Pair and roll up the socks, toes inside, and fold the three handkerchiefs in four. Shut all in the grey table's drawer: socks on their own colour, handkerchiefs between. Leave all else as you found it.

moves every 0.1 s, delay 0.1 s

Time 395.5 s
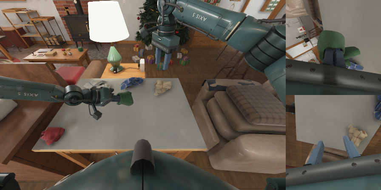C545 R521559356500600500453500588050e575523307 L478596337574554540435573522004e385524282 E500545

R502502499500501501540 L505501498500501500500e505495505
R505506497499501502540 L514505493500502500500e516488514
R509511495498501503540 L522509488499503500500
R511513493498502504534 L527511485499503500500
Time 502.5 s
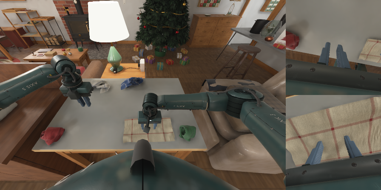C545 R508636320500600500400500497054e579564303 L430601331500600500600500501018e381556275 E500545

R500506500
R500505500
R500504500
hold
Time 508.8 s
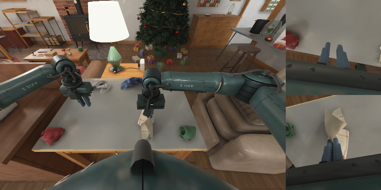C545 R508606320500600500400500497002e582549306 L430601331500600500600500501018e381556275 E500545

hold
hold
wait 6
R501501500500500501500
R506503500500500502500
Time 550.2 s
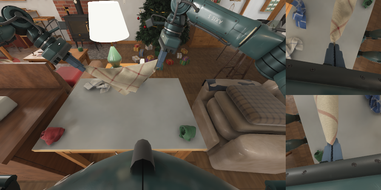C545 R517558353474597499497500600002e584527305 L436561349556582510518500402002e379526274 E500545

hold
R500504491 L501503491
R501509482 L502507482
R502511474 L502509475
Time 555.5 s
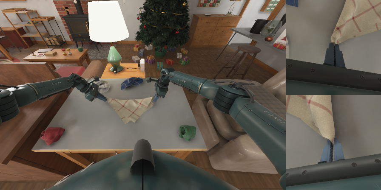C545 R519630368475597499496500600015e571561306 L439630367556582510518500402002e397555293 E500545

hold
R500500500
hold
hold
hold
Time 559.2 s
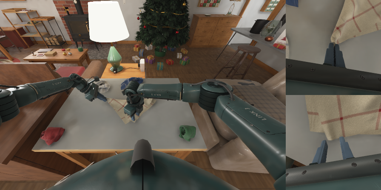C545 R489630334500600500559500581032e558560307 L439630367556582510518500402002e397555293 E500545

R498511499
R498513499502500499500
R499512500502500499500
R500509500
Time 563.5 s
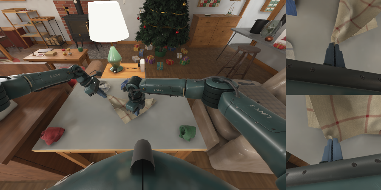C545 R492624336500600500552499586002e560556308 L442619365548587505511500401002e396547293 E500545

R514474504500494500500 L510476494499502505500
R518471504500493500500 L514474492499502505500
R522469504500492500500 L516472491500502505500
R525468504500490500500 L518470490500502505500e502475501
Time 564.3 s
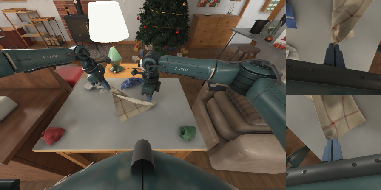C545 R512596339500600500528500596002e581540307 L455594356533594502506500400002e397526294 E500545

R527469503500491499500 L520470486500501504500
R524472502500492499500 L518472487499501504500
R520473501499494500500 L516474487499501503500
R518476500499495500500 L515477486500501503500
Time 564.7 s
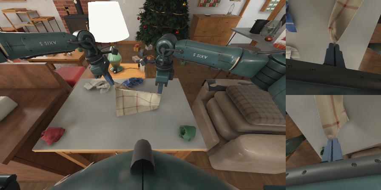C545 R521584340500600500517500599002e587536305 L463582351527596501505500400002e399520294 E500545

R516477498500495500500 L513478486500501503500
R514477496500496500500 L512478486500501502500e506482497
R514478495500496499500 L512479485499502502500e506483497
R513478494500496499500 L512479484499502502500
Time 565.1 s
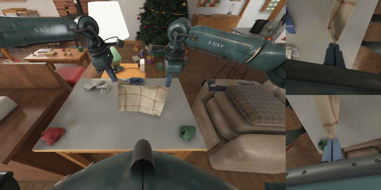C545 R529574339500600500510500600002e593531302 L469572345523597501503500400002e401513293 E500545

R513479493500497500500 L511479484500501502500
R512481492500497500500 L510481484500501502500
R511482492499497500500e509486492 L510482485500501502500
R509483493499497500500e507482492 L509485486
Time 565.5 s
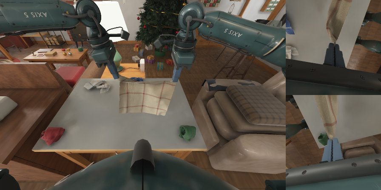C545 R535564336500600500504500600002e598525298 L474562337520598500501500400002e404506292 E500545

R508485494500498500500e506486493 L508487488500501502500
R507489495 L506488491
R506492496500499500500 L505491493
R503495498 L503496496
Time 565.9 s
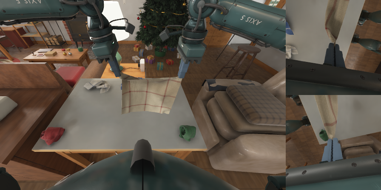C545 R538558334500600500501500600002e600522296 L477557333517599500500500400002e405503291 E500545

hold
hold
hold
hold
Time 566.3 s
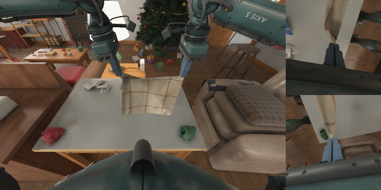C545 R539557333500600500500500600002e601521295 L478556332517598500500500400002e405503291 E500545

hold
hold
hold
hold
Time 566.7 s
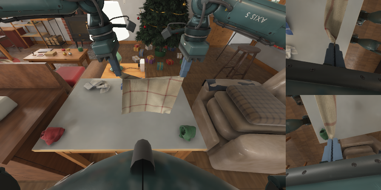C545 R539557333500600500500500600002e601521295 L478556332517598500500500400002e405503291 E500545

R500500498 L500500498499496501500
R500500497 L500500497498492500500
R500501496 L500500496498490500500
R500501496 L500501495497488500500
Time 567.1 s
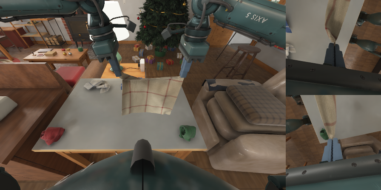C545 R539557332500600500500500600002e601521295 L478556331517599500508498400002e405502290 E500545

R500501496 L500502494497487500500
R500501495 L500502494497486499500
R500502494 L500501493496485499500
R500502494 L500501493496484499500
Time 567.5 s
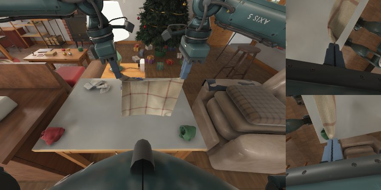C545 R539557330500600500500500600002e602521295 L478557329518598499525495403002e404502289 E500545

R500501494 L500501493497484498500e496495494
R500501494 L500501493497484498500e496495494
R500502493 L500502493497484498500e496496494
R500502493 L500502494497484498500
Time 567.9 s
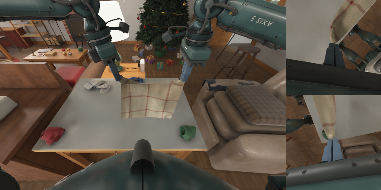C545 R539558328500600500500500600002e603522294 L478558326520598498548489413002e403500287 E500545

R500502493 L500501494497484498500
R500502493 L499501493497485498500
R500502493 L500501493497486498500
R500501492 L500501494497486498500
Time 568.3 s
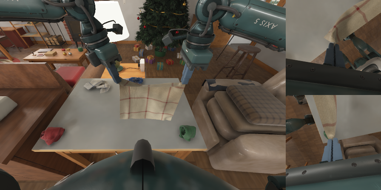C545 R539559325500600500500500600002e604522293 L478558323524597500566483427002e400499284 E500545

R500502492 L500501494497485499500
R500502493 L500502494496485499500
R500502492 L500502494496486498500
R500502492 L500501495496486498500
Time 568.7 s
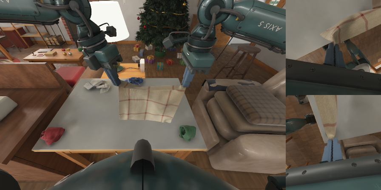C545 R539560321500600500500500600002e605522292 L478559320526597500580479444002e399498282 E500545

R500502492 L500501494495486499500
R500502493 L500501494495486499500e499494495
R500502492 L500501494495485498500
R500502492 L500501494495485499500
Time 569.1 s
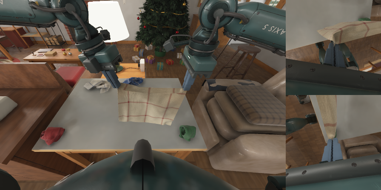C545 R539561318500600500500500600002e607523291 L478559317528596499590473464002e398497281 E500545

R500502492 L500501494496486499500
R500501493 L500502494496486499500
R500501493 L500502494496486499500
R500502493 L500501494496486499500
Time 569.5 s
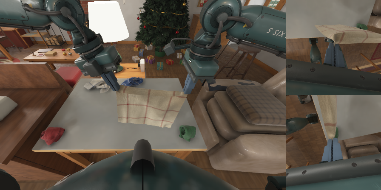C545 R539562315500600500500500600002e608523290 L478560315530595499595470487002e397496278 E500545

R500502493 L500501494495485500500
R500502493 L500501494495485500500
R500502493 L500501493495484500500
R500501494 L500502493495484500500
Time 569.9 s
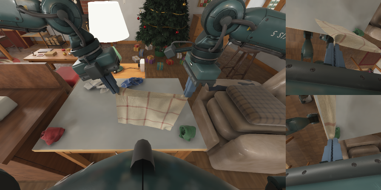C545 R539563311500600500500500600002e609524290 L478561312531595500594469513002e396493276 E500545

R500501494 L500502493495484500500e503491493
R500502494 L500502492495483500500
R500502494 L500501493495483500500
R500501495 L500501493494484499500
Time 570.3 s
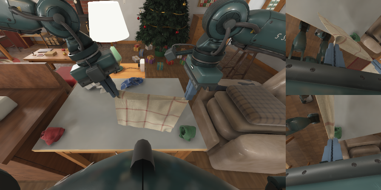C545 R539563309500600500500500600002e609524289 L478562309531595501587471539002e397490273 E500545

R500501496 L500501494494486499500e497501498
R500501496 L500502494495487499500e493505499
R500501496 L500502494496488499500e495504498
R500501496 L500501495496489499500e497501497
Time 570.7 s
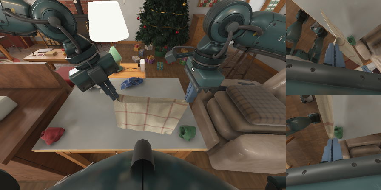C545 R539564307500600500501500600002e610524289 L478562306533595500576474559002e396491272 E500545

L500500496497491499500e496501498
R500500498 L500501497498493499500e496503499
L500501498499496499500
L500500500
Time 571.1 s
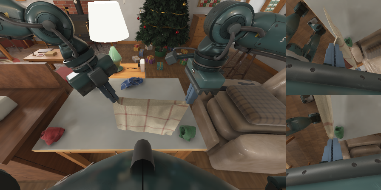C545 R539564306500600500500500600002e610524288 L478562304534594500568475569002e394491271 E500545

hold
hold
hold
hold
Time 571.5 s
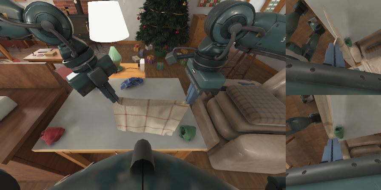C545 R539564305500600500500500600002e610524288 L478562304534594500568475569002e394491271 E500545

hold
hold
hold
R500503498 L500505495
R500507496 L501510491
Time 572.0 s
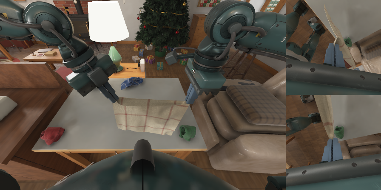C545 R539564305500600500500500600002e610524288 L478562304534594500568475569002e394491271 E500545

R500509495 L501513488
R500510495 L501514487
R500510496500499500500 L500515488e498505504
R500510497 L500515491e496510507
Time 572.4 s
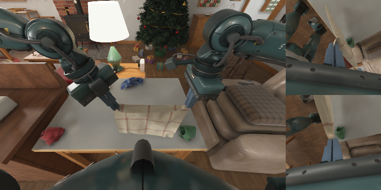C545 R539567304500600500501500600002e611525288 L478567299534594500568475569002e394492271 E500545

R500511499 L500513496e498508507
R501511501 L500512500e501505506
R501511501 L500511501e501505506
R500511502 L500511501e500508507
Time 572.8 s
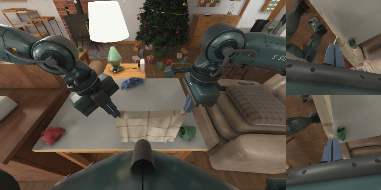C545 R539572303500600500500500600002e611528288 L478574297534594500568475569002e393495274 E500545

R500512502 L500511501e499509507
R500512503 L500512502e500509507
R500513505 L500513504e501508508
R500515508 L499515507e500512510
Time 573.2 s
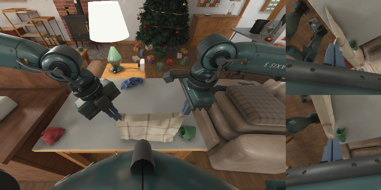C545 R539577304500600500500500600002e612530288 L478579298535594500568475569002e393498277 E500545

R500516511 L499517511e500516512
R500517515 L500517515e502515512
R500518518 L500517518e505512512
R501518520 L500518520
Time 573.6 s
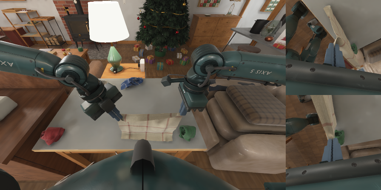C545 R539584309500600500500500600002e611534289 L478585302535594500568475569002e393504282 E500545

R500518522 L500518522
R500518524 L499519524
R500519524 L499519525
R500518523e493504506 L500518524
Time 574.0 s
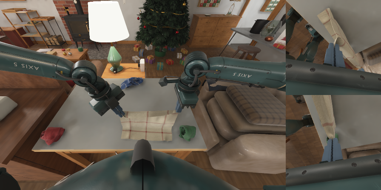C545 R539592318500600500500500600002e609537292 L478593312535594500568475569002e396509287 E500545

R500517522 L500516523
R501516522 L499516522
R501516521 L500515521
R501515521501500500500 L500515521
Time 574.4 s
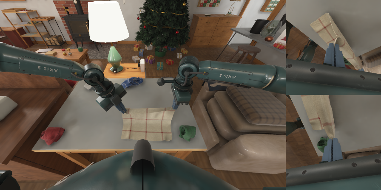C545 R539600328500600500500500600002e605540294 L478601322535594500568475569002e399515292 E500545

R500515522 L500515522
R500516523501500500500 L499516523
R500516524502500500500 L499516524
R500515525503500500500 L500516524
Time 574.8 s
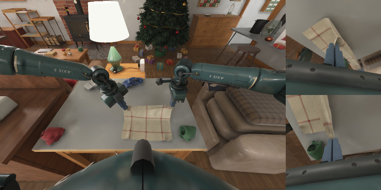C545 R539607338500600500500500600002e601543297 L478608332535594500568475569002e403521297 E500545

R500515524 L500515524
R500515524502500500500 L500515524
R501515523503500500500 L499514524
R500514523503500500500 L500514523
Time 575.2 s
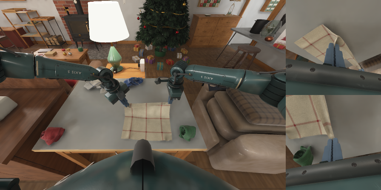C545 R539614350500600504500496600002e595548300 L478615344535594500568475569002e408530301 E500545

R500512521 L499513521
R500512520502500499500 L499512519
R500511518 L500510517
R501509515502500500500 L500509515
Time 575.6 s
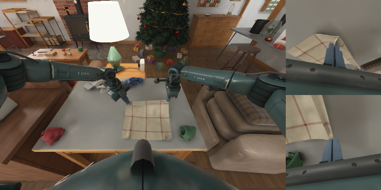C545 R539620359500600506500494600002e589550303 L478621353535594500568475569002e413537304 E500545

R501507512502500500500 L500507513
R500506509 L500506509
R500503505501500500500 L499504505
R500501502
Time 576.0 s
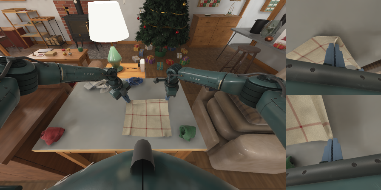C545 R539623364500600508500492600002e586552304 L478624357535594500568475569002e416539305 E500545

hold
L500499500
hold
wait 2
R500495496501500500500 L500496497500500501500
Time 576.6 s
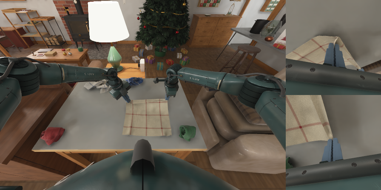C545 R539623364500600509500491600002e586552304 L478624358535594500568475569002e416540305 E500545

R500491492502500500500 L500491493500501501500
R500487489502500500500 L499487490501502500500
R499486488502500500500 L499485488501502500500
R499485487503500500500 L499485487500502500500
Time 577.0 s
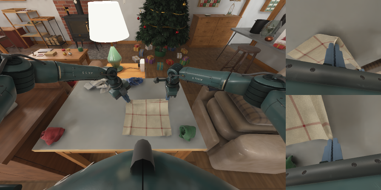C545 R538620361500599511500489599002e590550303 L478621355534594501569475568002e414537304 E500545

R499486486503500500500 L500485486500502500500
R500490485503500500500 L500489486501503500500
R500493485503500500500 L500493486501503500500
R500496485503500500500 L500496486501503500500
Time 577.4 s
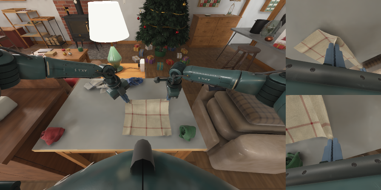C545 R538614354500599517500483599002e597547299 L478614348534594500572474565002e409531302 E500545

R499499485503500500500 L500499486501503500500e494493496
R500500485503500500500 L499500486501503499500e494493496
R500501484503499500500 L499500485501503499500
R500501484504500500500 L499501485501503499500
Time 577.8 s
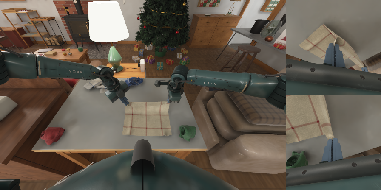C545 R538613349500598521500479598002e600546297 L478614343535594501574472561002e407528300 E500545

R499500484504500500500 L500501485501503499500
R500500484503500500500e509497494 L500501485501504499500
R500501484503500500500 L500500485501504499500
R500501484504500500500 L499500485501504499500
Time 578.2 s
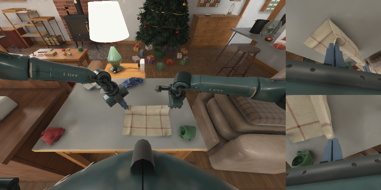C545 R538613341500596526500474596002e604546295 L478614336536593500576470557002e404527298 E500545

R500501485504500500500 L499501486501504499500
R500502486503500500500 L500502487502503499500
R500504486503500500500 L500504487502503499500
R500506486504500500500 L499506487501504499500
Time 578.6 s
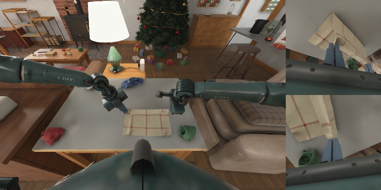C545 R538614335500595532500468595002e607547292 L477614330538593501579468552002e401526296 E500545

R500508486504500500500 L499509487501504498500e492509496
R500510486504500500500 L499511487502503498500e490513495
R500511486504500500500 L500511487502503498500e491512495
R500512487504500500500 L500512489501503499500
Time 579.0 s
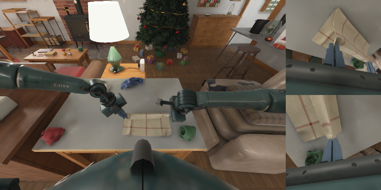C545 R538617329500593537500463593002e609549290 L477618324540592501581464547002e397530295 E500545

R500513488503500500500 L499513489501504499500
R500512490 L499512490502504499500e495512497
R500512491501500500500 L499512491502503499500e493514496
R500512492 L499512492501502500500e497513498
